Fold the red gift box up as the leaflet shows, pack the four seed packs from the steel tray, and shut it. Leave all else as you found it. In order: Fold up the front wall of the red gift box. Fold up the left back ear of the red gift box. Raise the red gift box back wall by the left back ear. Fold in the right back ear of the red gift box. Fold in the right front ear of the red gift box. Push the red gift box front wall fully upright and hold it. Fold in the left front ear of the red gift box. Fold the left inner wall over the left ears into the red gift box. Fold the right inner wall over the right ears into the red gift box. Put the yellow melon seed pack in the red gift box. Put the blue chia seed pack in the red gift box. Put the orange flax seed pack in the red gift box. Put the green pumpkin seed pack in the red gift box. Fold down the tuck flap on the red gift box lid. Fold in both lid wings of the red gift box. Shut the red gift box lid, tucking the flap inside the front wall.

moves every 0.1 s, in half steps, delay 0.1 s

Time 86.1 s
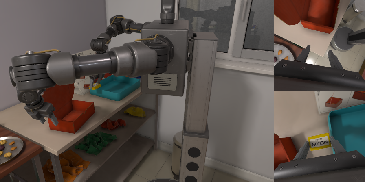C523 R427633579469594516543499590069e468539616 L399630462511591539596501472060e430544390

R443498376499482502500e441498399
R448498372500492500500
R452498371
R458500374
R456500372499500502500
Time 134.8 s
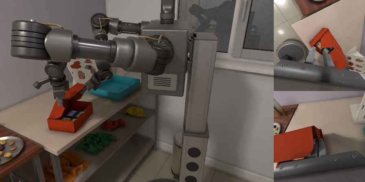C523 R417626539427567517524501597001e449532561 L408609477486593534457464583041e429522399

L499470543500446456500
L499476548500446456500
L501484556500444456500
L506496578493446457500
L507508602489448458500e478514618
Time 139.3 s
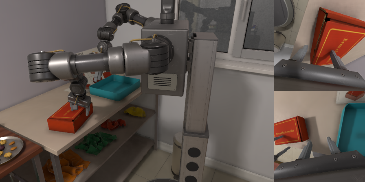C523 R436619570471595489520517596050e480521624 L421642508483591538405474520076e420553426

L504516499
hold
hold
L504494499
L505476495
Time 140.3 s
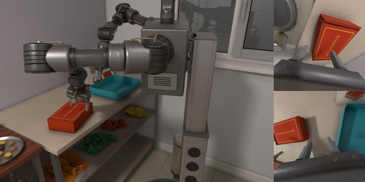C523 R436619570471595489520517596050e480521624 L423630501484592536405476520076e421541421

L508464386483496495500
L509466384483496495500
L511468393484498498500e527456431
L508480432490498499500
L504492472494500498500
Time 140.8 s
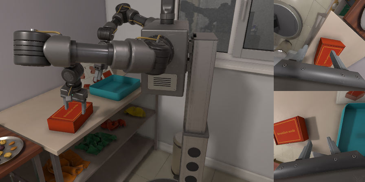C523 R436619570471595489520517596050e480521624 L426621472486596522404481520076e426530401

hold
hold
hold
hold
hold
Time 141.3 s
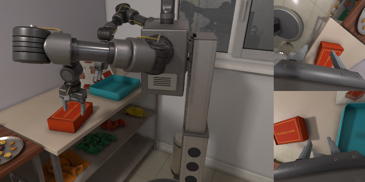C523 R436619570471595489520517596050e480521624 L426620469487597520404483520076e427528400

L501498498
hold
hold
hold
hold
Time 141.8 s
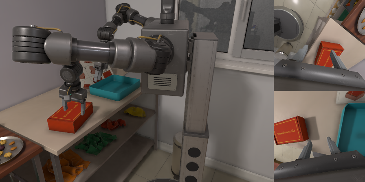C523 R436619570471595489520517596050e480521624 L426619469487597520404482520076e427528399

hold
hold
hold
hold
hold
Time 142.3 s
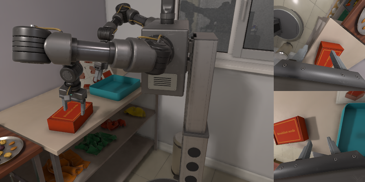C523 R436619570471595489520517596050e480521624 L426619469487597520404482520076e427528399

hold
hold
hold
hold
hold
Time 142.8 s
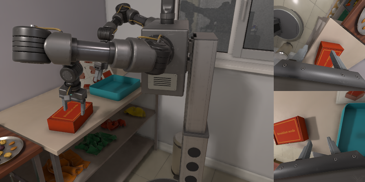C523 R436619570471595489520517596050e480521624 L426619469487597520404482520076e427528399

done
